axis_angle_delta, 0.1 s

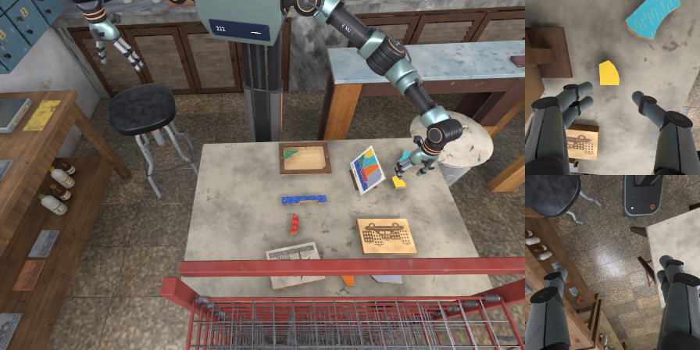R 369 -363 426, 0 0 -100, 0 100 0, 126, tips 0 -75 146, 12 74 147, -12 74 147. L 341 722 95, -1 -4 -100, -32 95 -4, 56, tips 0 37 146, 12 -36 147, -12 -36 146. Base. Camera 1044 387 968, -53 -20 -83, -29 96 -5

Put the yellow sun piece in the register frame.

right position: -0.1 0.0 0.0; rotation: 0.46 -0.89 0.07 0.1
left position: -0.3 -0.5 -3.0; rotation: 0.60 -0.18 0.78 3.2; gripper: 5.6; thumb: 0.0 0.0 0.0; index: 0.0 0.0 0.0; middle: 0.0 0.0 0.0
base: 0.0 0.0 0.0
